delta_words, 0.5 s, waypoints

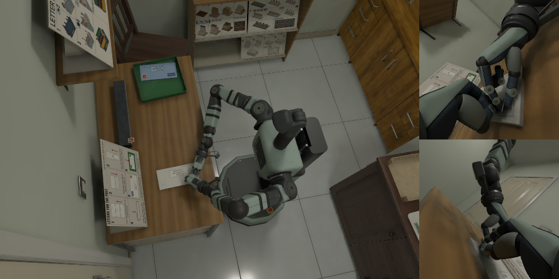R 45 1748 477, -25 71 -66, -25 -70 -66, 0, tips 14 35 104, 14 47 105, 6 37 55, -8 35 48. L 11 1752 464, -30 93 19, 77 36 -53, 0, tips 18 -37 68, 15 -39 104, 5 -37 62, -8 -33 56. Base. Camera 2589, 6 93 37, 100 -7 0

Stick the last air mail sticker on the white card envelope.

R down 1 tipaway 0 open 2t501494500i500505500m500500500r500500500 L down 8 near 2 tipnear 1 tipright 1t500499500i499496501m500501501r500500500 B499500500
